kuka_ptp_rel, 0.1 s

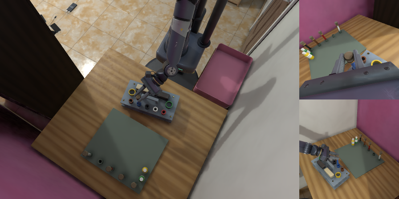R joints -12 22 116 -105 36 -49, 531 -31 192, 75 -42 -51, -49 -87 1, 26. Torso joints 472. Base. Camera 824 168 1116, -31 -14 -94, -44 90 1

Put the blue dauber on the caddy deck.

PTP_REL {A1 0.07, A2 0.39, A3 0.21, A4 -1.15, A5 0.14, A6 1.34}
GRIP(20.5)
